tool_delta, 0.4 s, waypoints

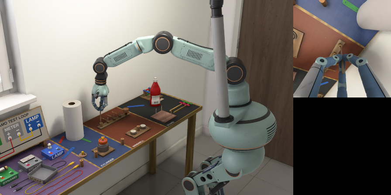R -253 898 1790, -7 100 2, -77 -6 63, 0, tips 0 -8 146, 6 4 146, -6 4 146. Camera 1021, 0 42 91, 100 0 0

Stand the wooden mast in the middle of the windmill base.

R433365463500499500500t500512493i485491490m515491490
